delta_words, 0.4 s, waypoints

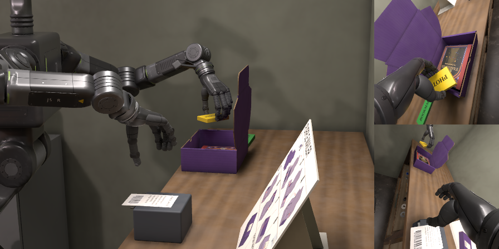R -98 380 1364, 13 98 16, 61 -21 76, 70, tips 15 5 124, 21 89 125, 4 89 125, -12 90 122, -28 92 108. L 78 418 1954, 0 100 0, -54 0 84, 53, tips 16 -11 125, 21 -79 126, 4 -79 126, -13 -79 122, -28 -74 110. Base. Camera 1398, 0 22 97, 100 2 0

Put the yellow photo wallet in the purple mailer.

R near 1 open 1t500500500i500500500m500499500r500500500 L left 4 down 1 near 89 cw 27 close 15t499481498i500511499m500506499r501502500l500500500 B500500500
